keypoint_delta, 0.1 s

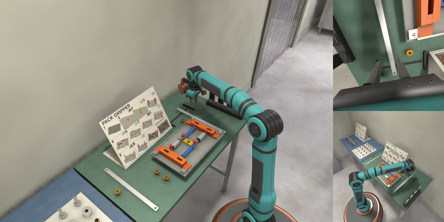R 157 1008 1311, 2 100 3, -64 4 -77, 38. Base. Camera 1130, -1 63 77, 100 2 0

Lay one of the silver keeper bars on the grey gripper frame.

R534535476496502496496499496 B500500500
